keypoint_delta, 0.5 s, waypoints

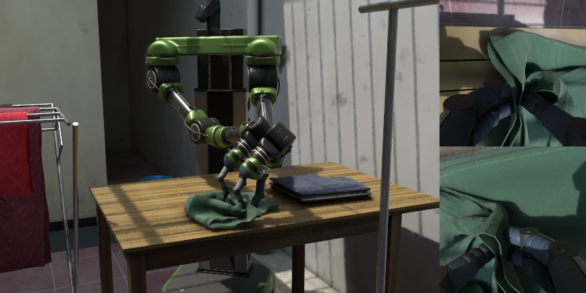R 35 472 1683, -17 98 -6, 93 18 31, 0, tips 0 -20 144, 12 -2 145, -12 -2 145. L 82 472 1528, -16 98 -7, -94 -18 -29, 0, tips 0 15 145, 12 -2 147, -12 -2 147. Base. Camera 1328, 0 18 98, 100 1 0

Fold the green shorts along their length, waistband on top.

R508511503499500499490499496t500512496i500492496m500490495 L510514503493499499493500499t500483492i500513493m500513494 B500500500
